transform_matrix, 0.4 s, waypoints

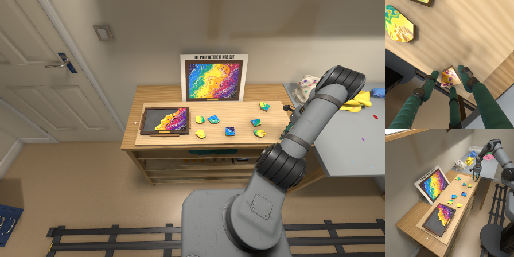R 492 -380 40, -1 0 -100, 98 -21 -1, 52. Base. Camera 12 167 813, 58 -2 -82, -3 -100 0
matrix: 0.206 0.979 -0.010 0.492 0.979 -0.206 0.003 -0.380 0.001 -0.011 -1.000 0.040; gripper: 0.052
base: 0.000 0.000 0.000

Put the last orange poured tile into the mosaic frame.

gripper: 0.031
